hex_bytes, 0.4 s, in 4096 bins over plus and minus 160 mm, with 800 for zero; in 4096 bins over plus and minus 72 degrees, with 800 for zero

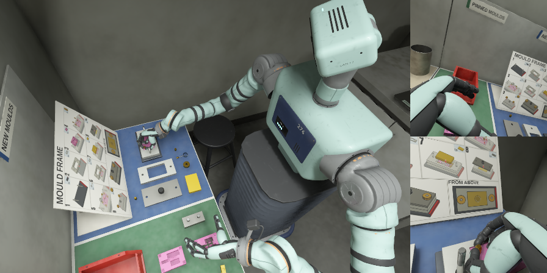R -235 856 547, -27 81 -52, -90 -3 43, 1, tips 15 28 90, 16 45 92, 5 38 56. L 21 654 159, -49 44 75, 79 -15 60, 81, tips 13 10 103, 18 -89 104, 3 -89 105. Base. Camera 1682, 4 81 59, 100 -4 0

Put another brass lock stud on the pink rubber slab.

800800800800800800F087F67C68047FD8488138007F380F800800800800800800000800800800800800800800800800800800800
